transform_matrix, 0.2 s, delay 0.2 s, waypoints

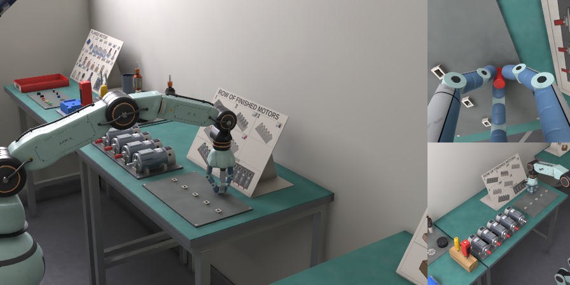R 635 -113 826, -3 0 -100, 57 -82 -2, 10, tips 0 -11 147, 11 7 147, -12 7 146. Base. Camera -421 -1660 1722, 52 78 -36, 83 -55 0
matrix: 0.822 0.569 -0.031 0.635 0.569 -0.822 0.001 -0.113 -0.025 -0.019 -1.000 0.826; gripper: 0.010; thumb: 0.000 -0.011 0.147; index: 0.011 0.007 0.147; middle: -0.012 0.007 0.146
base: 0.000 0.000 0.000

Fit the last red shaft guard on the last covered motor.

matrix: 0.822 0.569 -0.025 0.635 0.569 -0.822 0.010 -0.113 -0.015 -0.022 -1.000 0.856; gripper: 0.000; thumb: 0.000 -0.004 0.143; index: 0.002 0.001 0.141; middle: -0.004 0.002 0.142
base: -0.001 0.000 0.000
